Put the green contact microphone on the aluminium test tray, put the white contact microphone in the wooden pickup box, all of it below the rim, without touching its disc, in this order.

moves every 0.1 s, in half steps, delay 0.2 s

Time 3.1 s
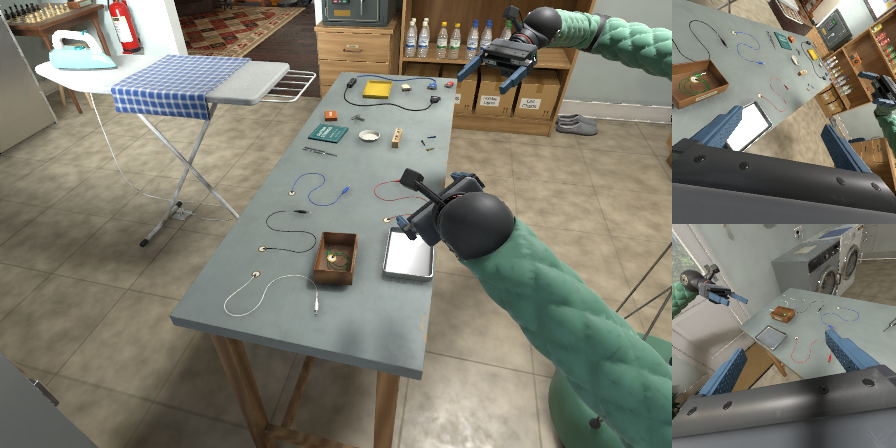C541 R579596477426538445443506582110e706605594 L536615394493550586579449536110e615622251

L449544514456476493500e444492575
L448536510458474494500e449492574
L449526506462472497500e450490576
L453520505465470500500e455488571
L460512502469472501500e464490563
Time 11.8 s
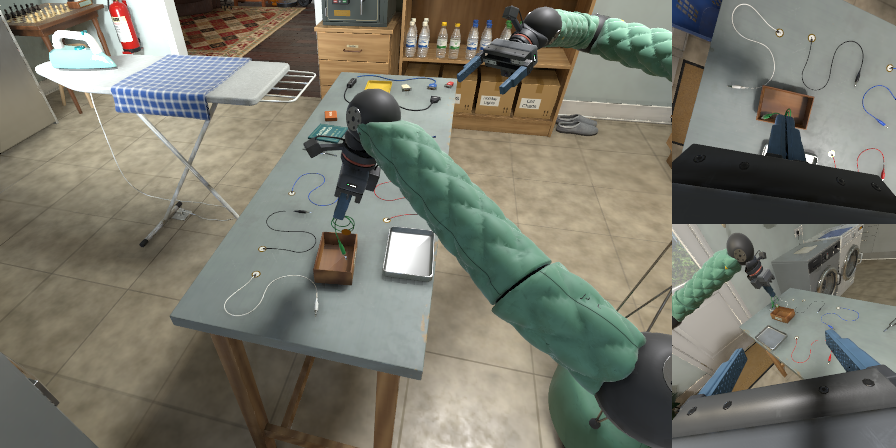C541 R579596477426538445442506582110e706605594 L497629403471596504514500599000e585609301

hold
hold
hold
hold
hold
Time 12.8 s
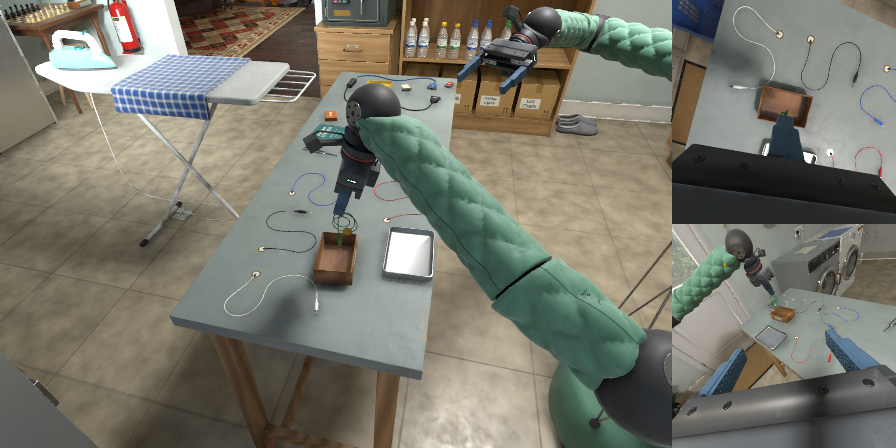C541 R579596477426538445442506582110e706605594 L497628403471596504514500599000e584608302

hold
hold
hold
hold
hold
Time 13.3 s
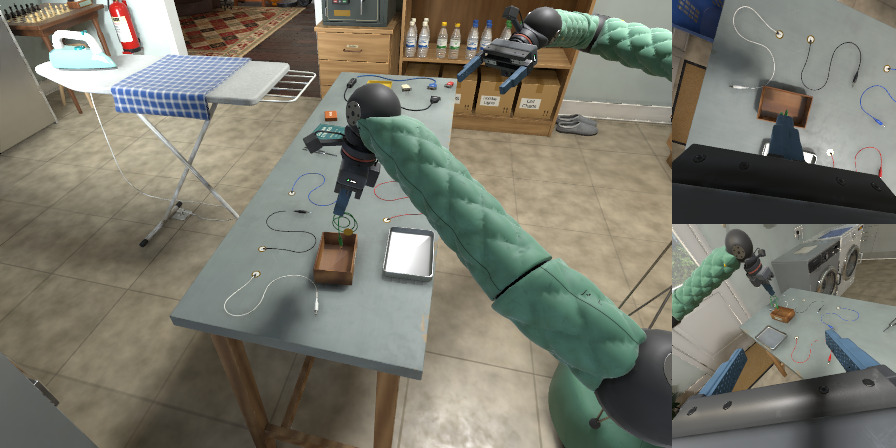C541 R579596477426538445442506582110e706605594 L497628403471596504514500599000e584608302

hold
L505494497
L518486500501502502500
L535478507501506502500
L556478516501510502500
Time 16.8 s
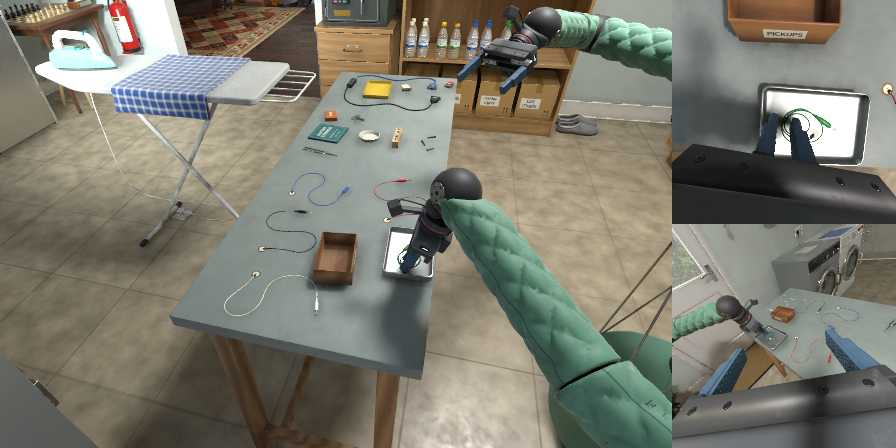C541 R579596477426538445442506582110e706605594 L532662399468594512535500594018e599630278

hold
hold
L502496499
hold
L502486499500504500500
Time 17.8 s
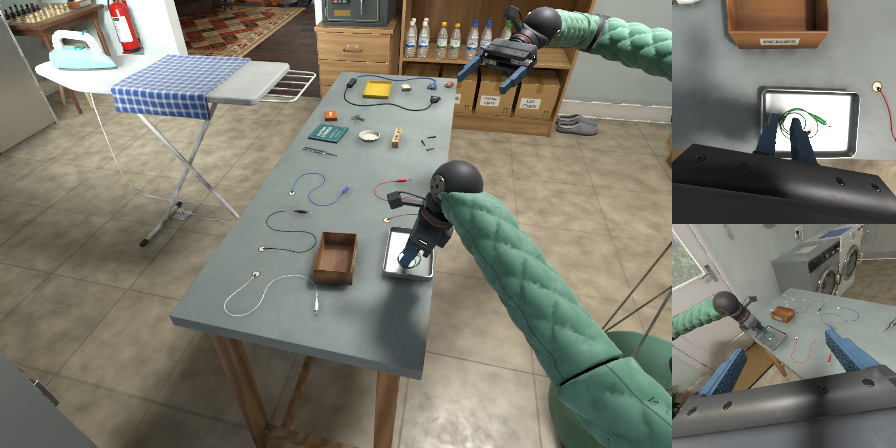C541 R579596477426538445442506582110e706605594 L531657400469594514541500591018e598628278

L447454466496534501526
L431480456496534499500
L418496447498534500513
L413502443498534501500
L413504443498534501514
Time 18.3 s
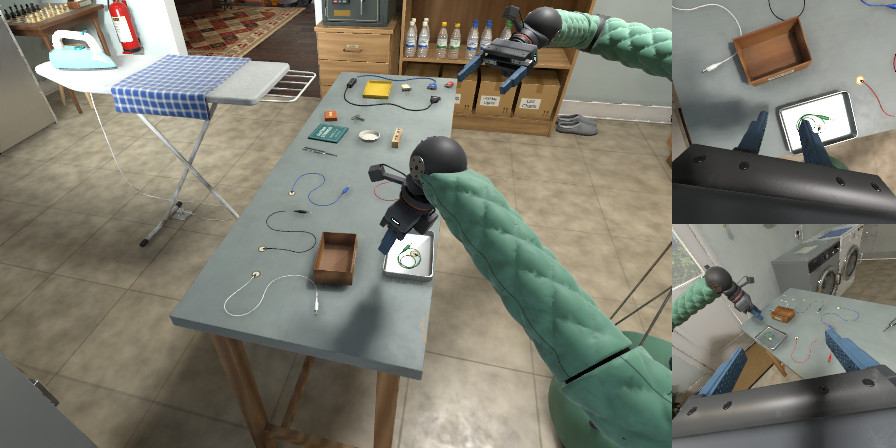C541 R579596477426538445442506582110e706605594 L520642394474595520567503574044e597619276

L415504446498534501500
L413504445498532501513
L413504443497532503500
L417504446497532503513
L422504450498530501500
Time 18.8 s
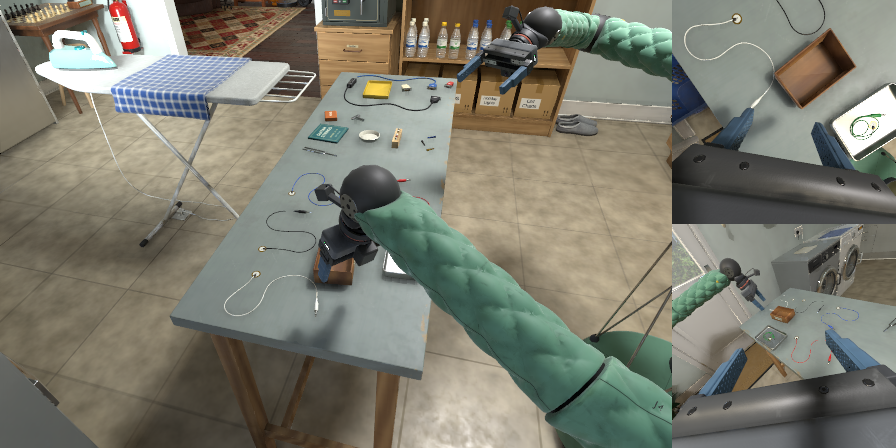C541 R579596477426538445442506582110e706605594 L499644381480595524585504552081e595616278

L436504457498524501513
L454502468498518501500
L476498482498510501500
L490496491500504502500
hold
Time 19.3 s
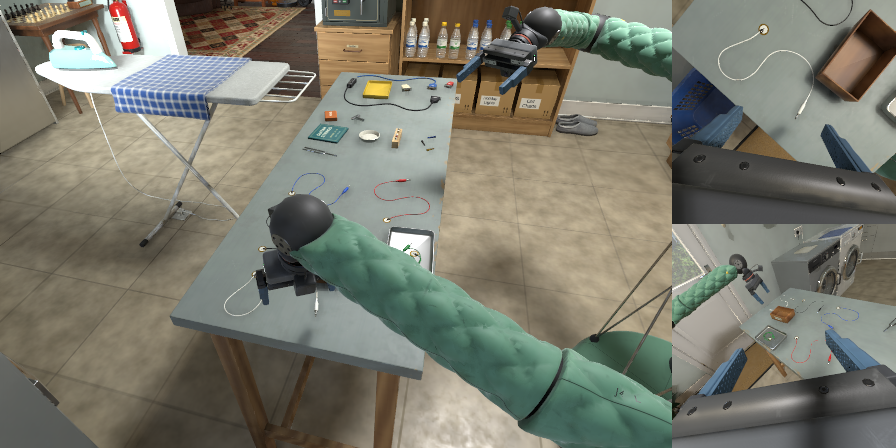C541 R579596477426538445442506582110e706605594 L478646368487595527596506528110e591613286

hold
hold
L502508509500502500500
L499520520500504502500
L499536529500504502500
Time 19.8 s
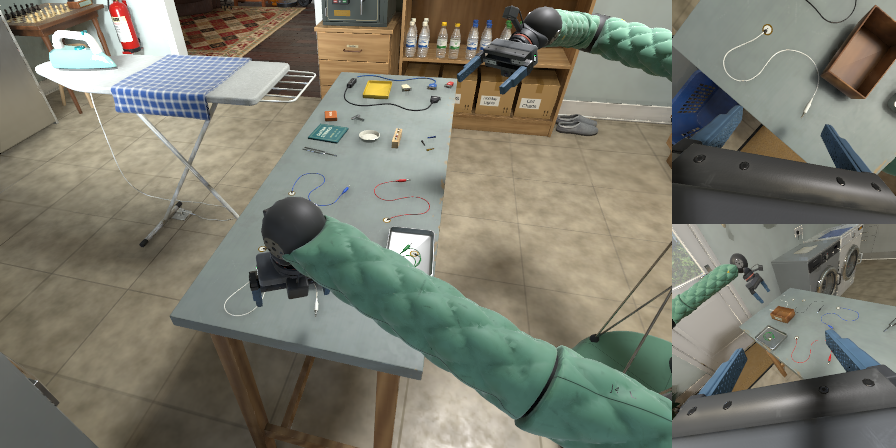C541 R579596477426538445442506582110e706604594 L476646367487595527597506525110e591613287

L500546527500504500500
L500552518500504500500
L500550508
L502542500
L500528498
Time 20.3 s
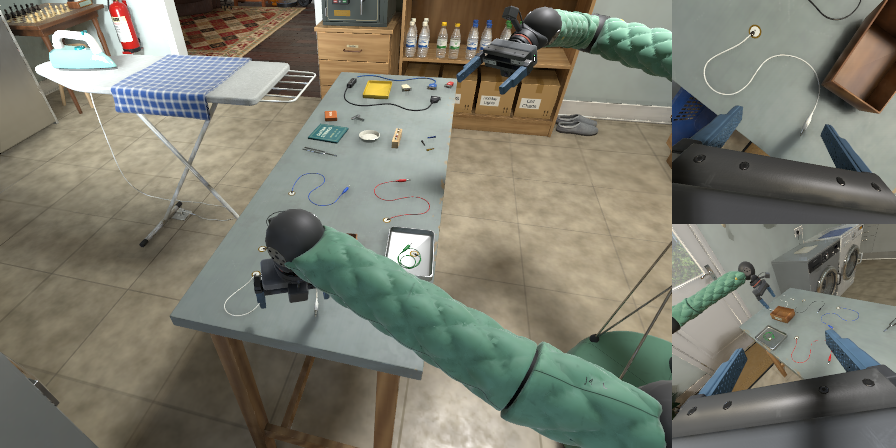C541 R579596477426538445442506582110e706605594 L475658373487595527597507521110e589617291

L486514497502494500500
L468504494500488500500
L450498494500484500500
L441496496500482502500
L446496495500482502500
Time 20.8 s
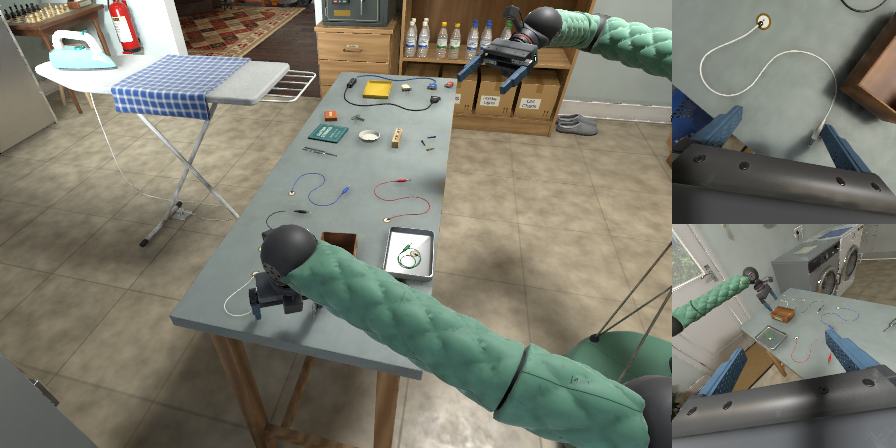C541 R579596477426538445442506582110e706604594 L472664373486595527597507525110e589620294

L457494498500484502500
L484496506500488502500
L506494518500488502500
L515494539500486502500
L515494557500484500500
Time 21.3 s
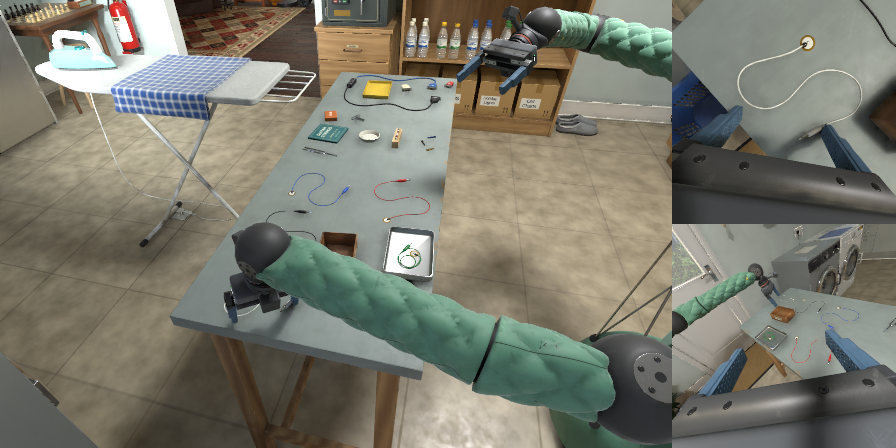C541 R579596477426538445442506582110e706605594 L460664373483595524592507539110e584616306

L512498561500480500500
L511500554500478500500
L506500534502484500500
L505498522502492500500
L502498507
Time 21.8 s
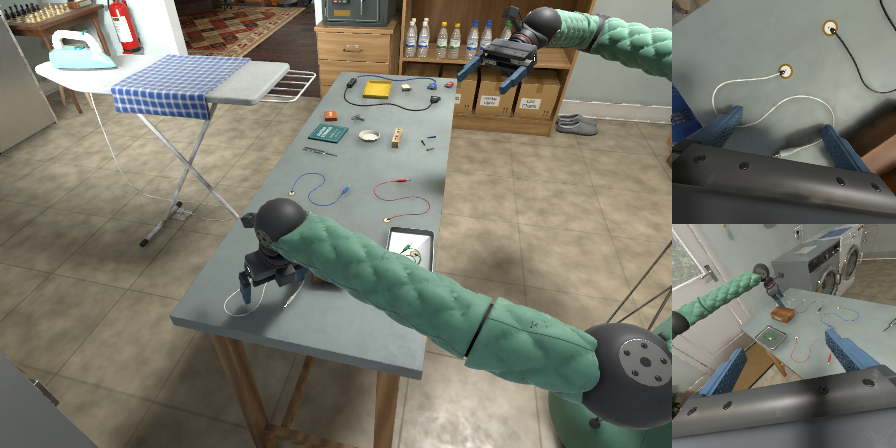C541 R579596477426538445442506582110e706605594 L463663387479596521584507555110e584617310

hold
hold
hold
hold
L501492502493504496500
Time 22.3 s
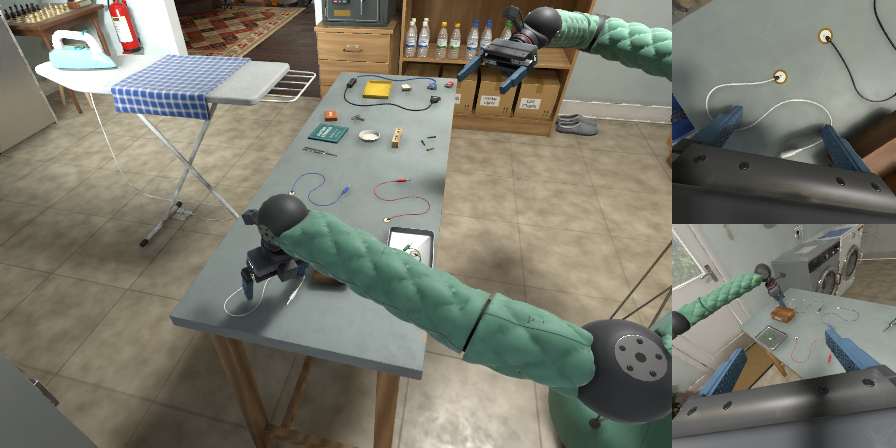C541 R579596477426538445442506582110e706605594 L463664389478595521583507556110e583617311

L502488509488510491500
L509490521484516488500
L518498527483518487500
R503496497 L516498520487512493500
hold
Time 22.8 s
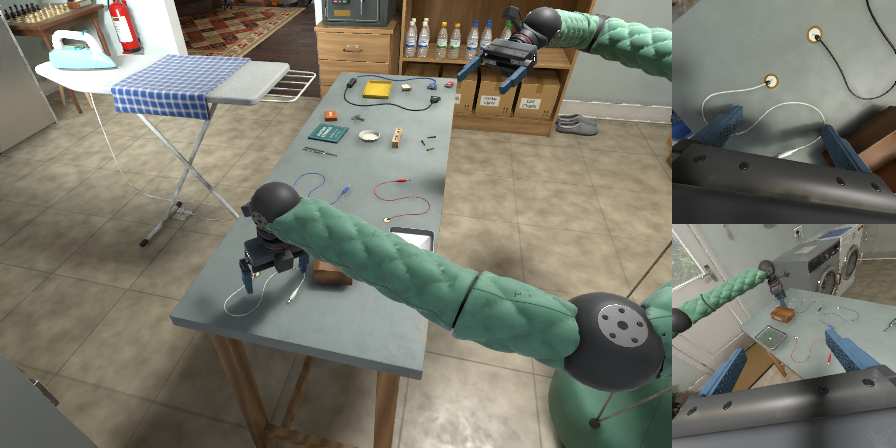C541 R579596477426538445442506582110e706605594 L463663392485598515587505550110e581613319

hold
L503496497
R502498499 L502498499
L502504500500502498500
L502508500
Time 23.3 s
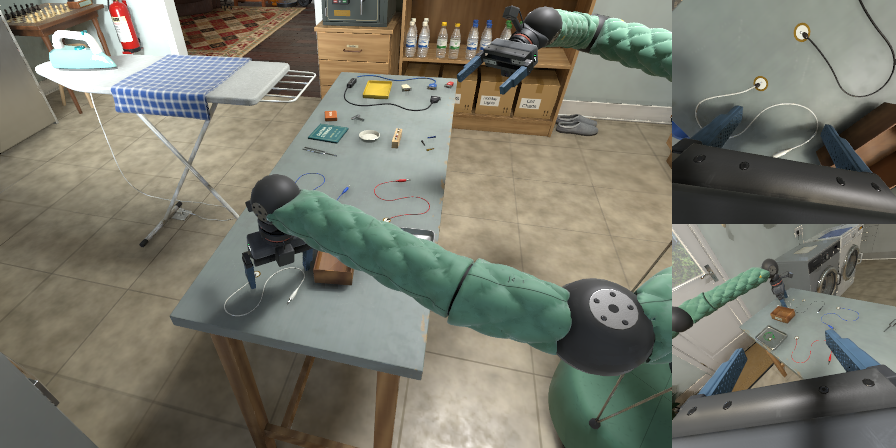C541 R579596477426538445443506582110e706605594 L465663394489599510589505545110e580612323

L502506499
L501500494502500500500
L492496490505496503500
R502496499 L479494484510492509500
L466494473512488511500
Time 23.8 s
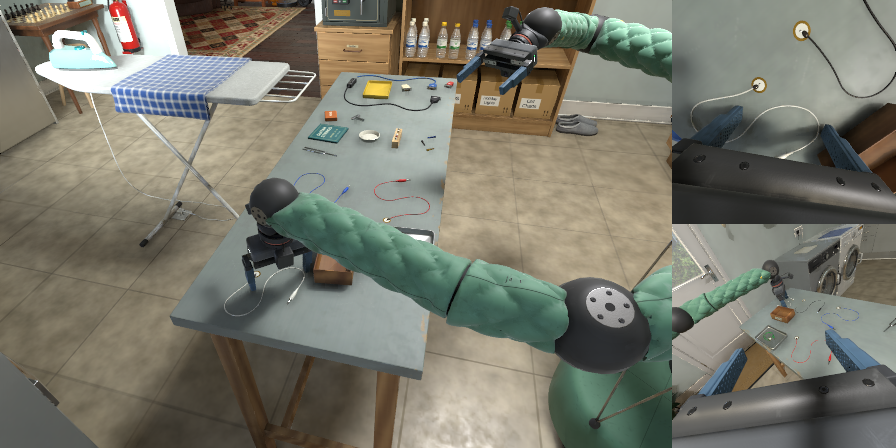C541 R579596477426538445442506582110e706605594 L465665394490599511590504544110e580613324

L457494465510484511500
L454494462510482509500
L456494462510482509500
L465496467507486506500
L475496475505490505500
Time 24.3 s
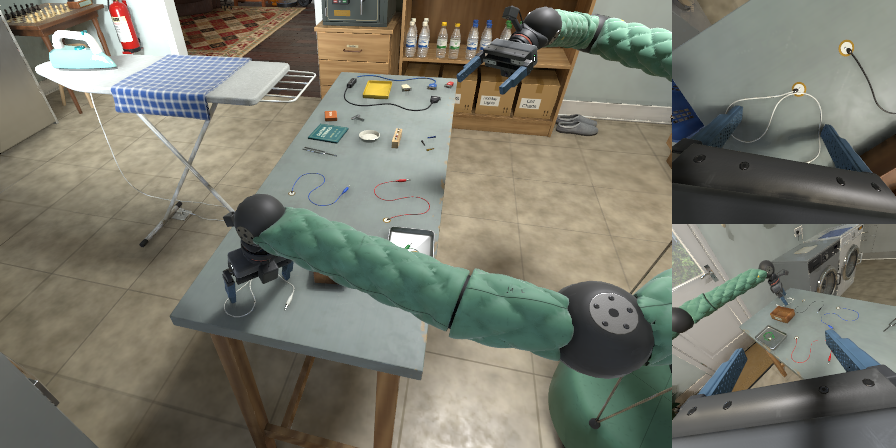C541 R579596477426538445442506582110e706605594 L454664387480596518582506556110e580613323

L488496489
L498496493
hold
hold
hold
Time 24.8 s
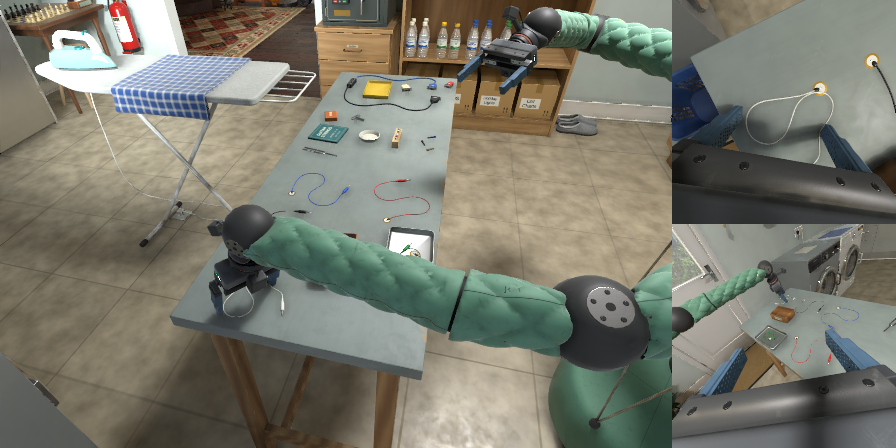C541 R579596477426538445442506582110e706605594 L448664383476595520579507561110e580612325

hold
L505496497
hold
hold
L504496499
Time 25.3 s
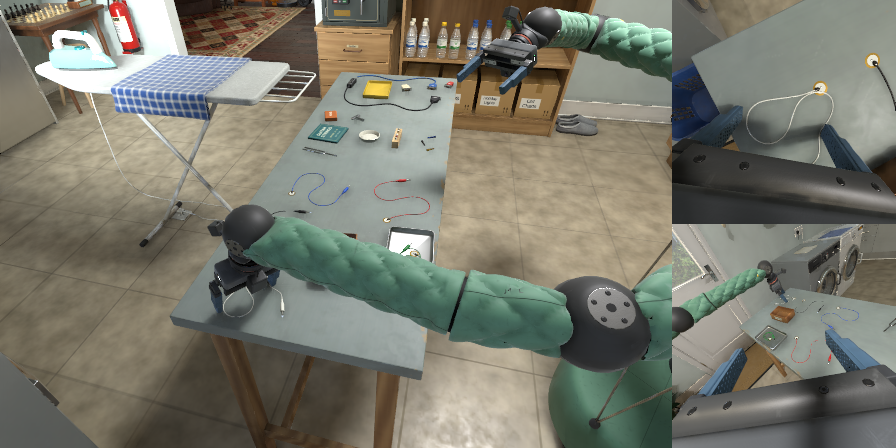C541 R579596477426538445442506582110e706605594 L448664382476595520579507561110e580612325

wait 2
L498496493500488500500
L490496489502478500500
L488496491502476499500
L488498491502478499500
L493502496507486496500
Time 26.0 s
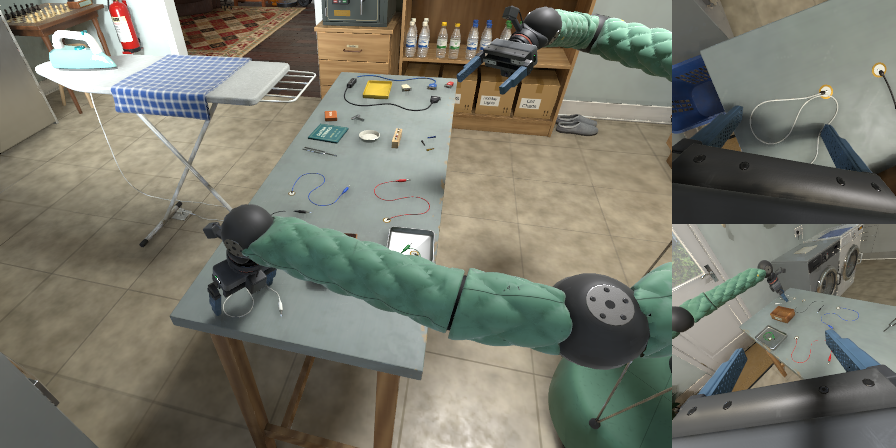C541 R579596477426538445442506582110e706605594 L447664382475595518574507567110e580612325

L501506496510494492460
L505504497505498495460
L507502498502500499460
R503496497
L506500500500500500460
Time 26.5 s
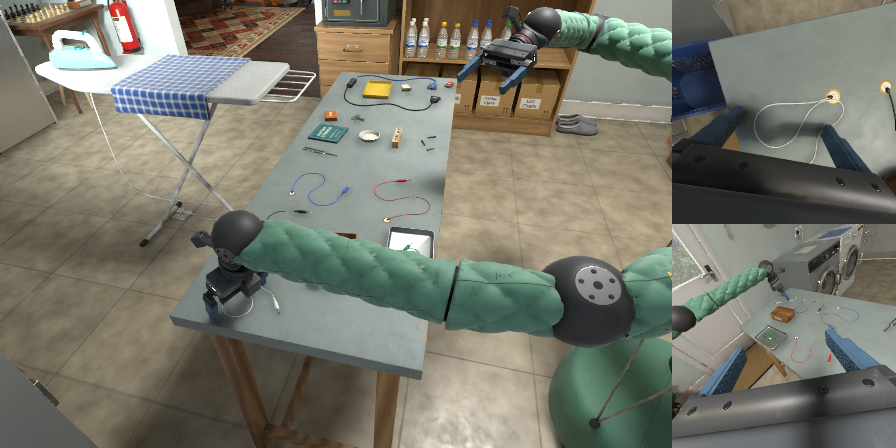C541 R579596477426538445442506582110e706605594 L445665381477595520566500575110e579610332

L508500502500500500490
L506500501500500500490
L506500500500500500490
L506500500502500500490
L505500497502500500490
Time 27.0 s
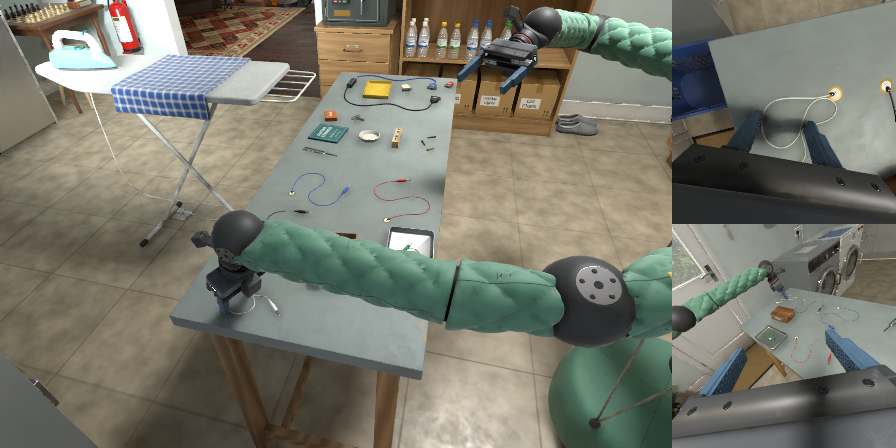C541 R579596477426538445442506582110e706605594 L445665381477595520566500575052e579610332

L505500497500500500490
L506500500500500500490
L506500500500500500490
L504500499500500500490
L504500499500500500490
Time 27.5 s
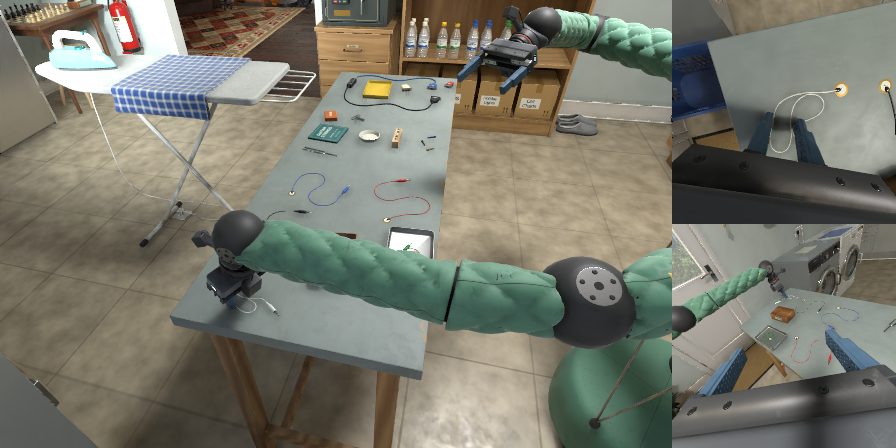C541 R579596477426538445442506582110e706605594 L445665381477595520566500575031e579610332

L504500499502500500490
L504500499502500500490
L505500497500500500496
hold
L506500500500500500497
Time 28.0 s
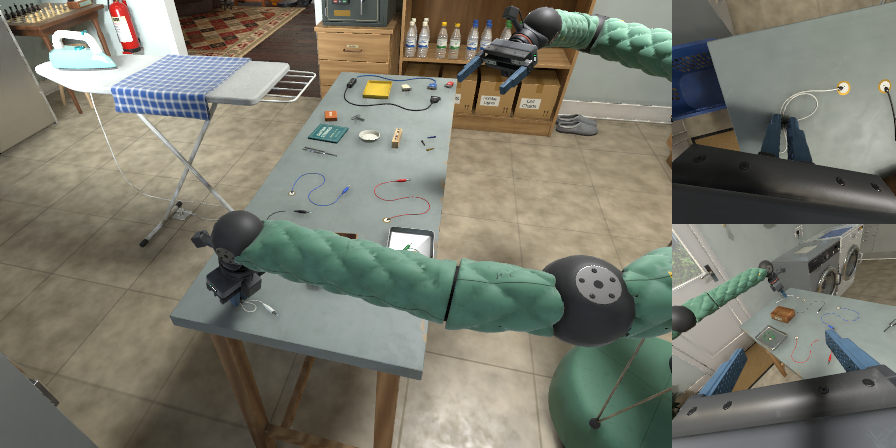C541 R579596477426538445442506582110e705605594 L445665381477595521566500575004e579610332

hold
L506500500502500500506
hold
hold
L504500499
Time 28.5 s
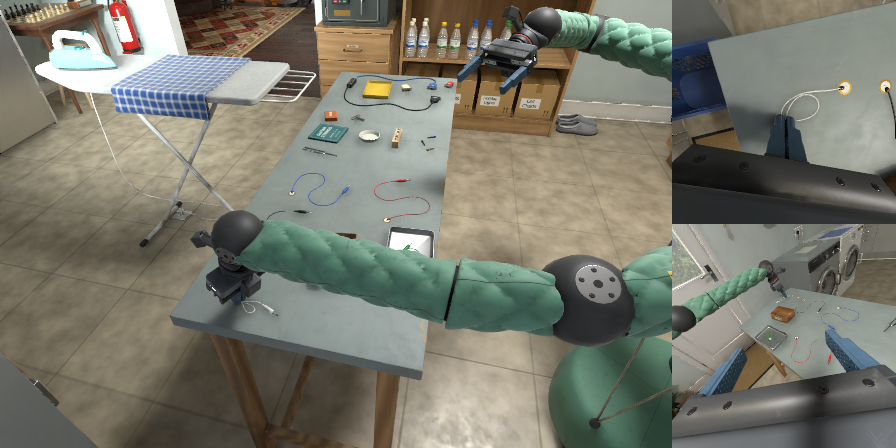C541 R579596477426538445442506582110e706605594 L445665381477595521566500575002e579610332

hold
L504500499500500500495
L504502499
hold
hold
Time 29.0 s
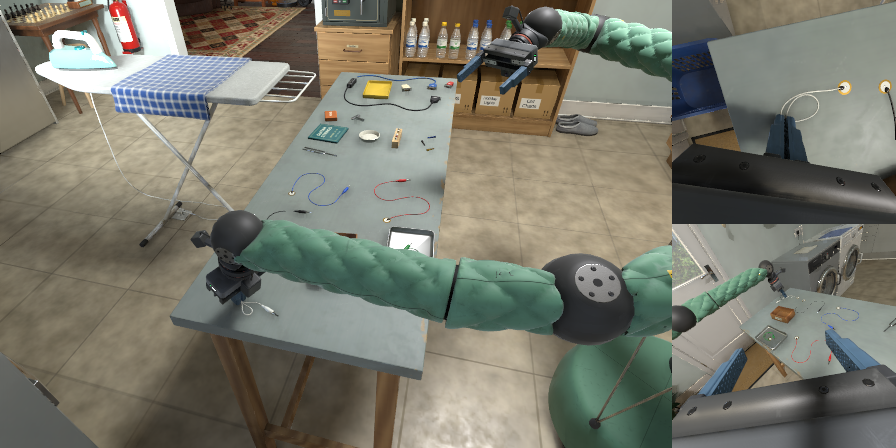C541 R579596477426538445442506582110e706605594 L445665381477595521566499575003e579610333

L506502500
L506500500
L506492500
L506482500
L506466500
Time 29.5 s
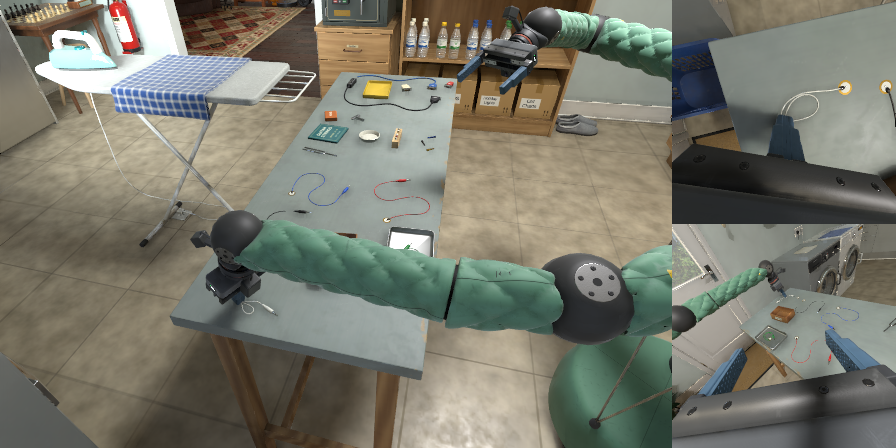C541 R579596477426538445442506582110e706605594 L445665381477595520566500575000e579610333

L507456498
L505466497
hold
hold
L507498498
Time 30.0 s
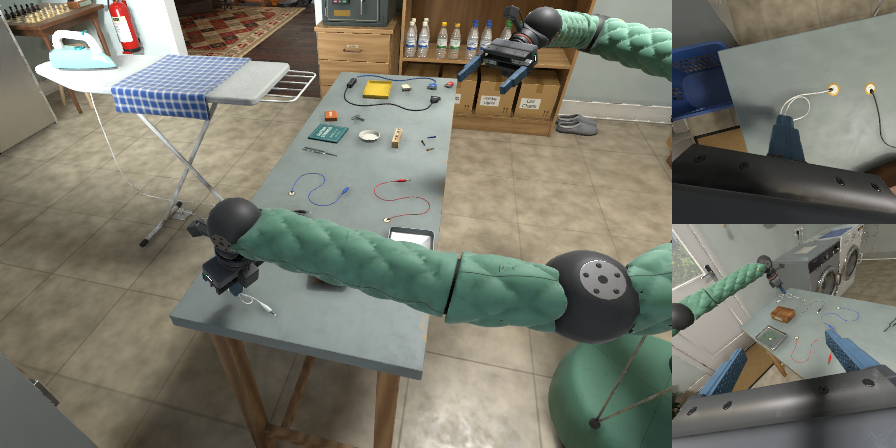C541 R579596477426538445442506582110e706605594 L445658381477595521566499575000e579607331

hold
hold
hold
hold
L505476497
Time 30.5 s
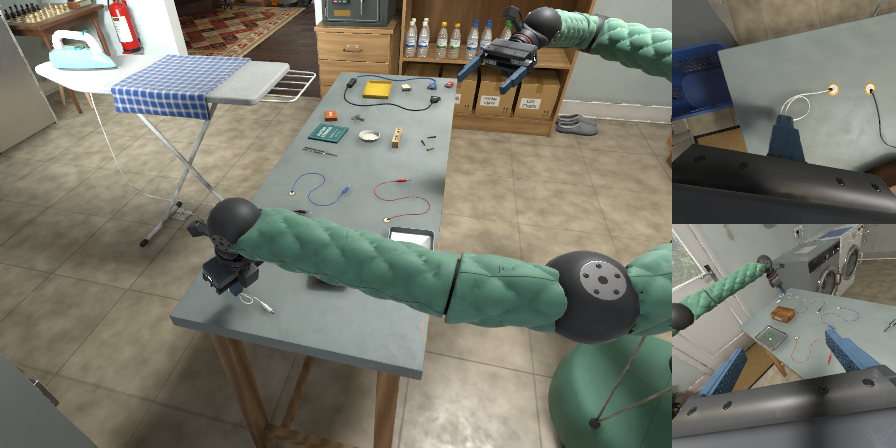C541 R579596477426538445442506582110e706605594 L445659381477595521566499575000e579607331

L505452497
L504424499500502502500
L506410500497506503500
L510398500495510505500
L516400500495512505500
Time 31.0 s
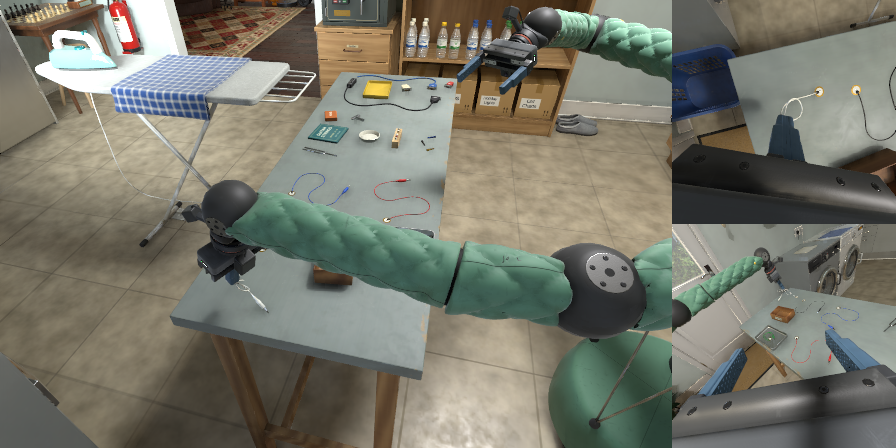C541 R579596477426538445442506582110e706605594 L445648381477595520567500574000e579603331

L527408507495512505500
L540420512495512505500
L557448518493512504500e505504464
L571476522493512504500
L584494527495514505500
